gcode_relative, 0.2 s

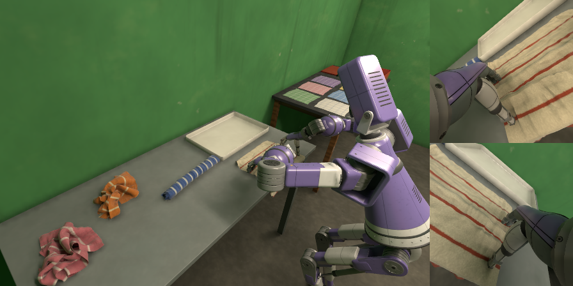R 462 -166 856, 1 0 -100, 100 0 1, 94, tips 15 -8 124, 21 101 126, 4 101 125, -13 101 122. L 469 137 856, 2 0 -100, -100 0 -2, 94, tips 14 8 124, 21 -101 126, 4 -102 125, -13 -101 122. Base. Camera 20 1061 1702, 53 -64 -56, -75 -66 5

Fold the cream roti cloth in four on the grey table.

T1 G91 G1 X0.0 Y-0.1 Z-1.1 A0.0 B0.0 C0.0 S93.5
T2 G91 G1 X0.0 Y0.0 Z-1.1 A0.0 B0.0 C0.0 S93.8
